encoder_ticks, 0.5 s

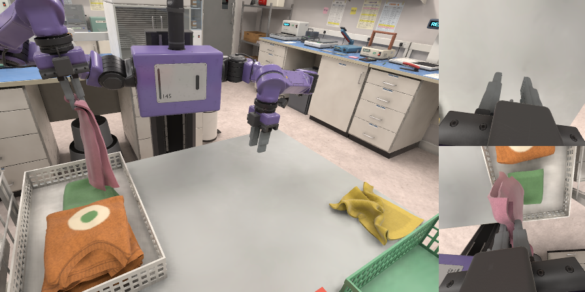R joints 149 68 60 106 -8 -135 79, 413 -318 1081, -2 10 -99, 17 -98 -11, 10. L joints 86 51 105 112 -44 -123 23, 463 171 915, 0 -5 -100, -99 -17 1, 33. Torso joints 648. Base. Camera 1070 -202 1319, -80 32 -51, 34 94 5
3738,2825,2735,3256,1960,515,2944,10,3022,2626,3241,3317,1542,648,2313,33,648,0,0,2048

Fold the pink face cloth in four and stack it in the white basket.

3708,2805,2691,3264,1974,521,2961,6,3023,2625,3241,3318,1543,648,2314,33,648,0,0,2048
